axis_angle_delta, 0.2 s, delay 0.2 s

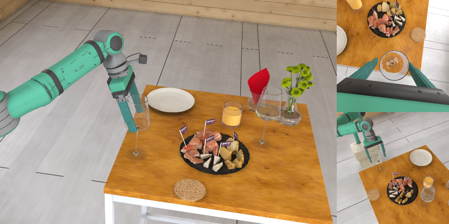R 647 -41 151, 33 1 -94, 2 -100 0, 110. Camera 890 -1246 947, -10 84 -53, 99 15 6

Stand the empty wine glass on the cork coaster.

position: 0.3 0.0 -1.7; rotation: 0.14 -0.98 0.14 0.2
